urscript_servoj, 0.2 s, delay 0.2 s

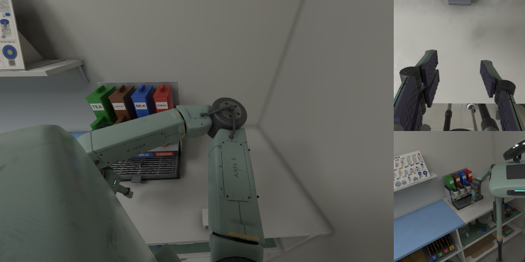R joints -31 109 -76 128 -79 95 -63, 206 389 115, 17 17 -97, 71 -71 0, 52. Torso joints 603. Base. Head 42 38. Camera 220 58 546, 59 53 -62, 67 -74 0
servoj([-0.5475, 1.9005, -1.3237, 2.2426, -1.3794, 1.6612, -1.1080])
rq_move(144)
set_torso([0.603])
set_base([0.000, 0.000, 0.0000])
set_head([0.7325, 0.6630])

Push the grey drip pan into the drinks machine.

servoj([-0.4998, 1.8284, -1.3944, 2.1389, -1.4354, 1.6296, -1.2706])
rq_move(137)
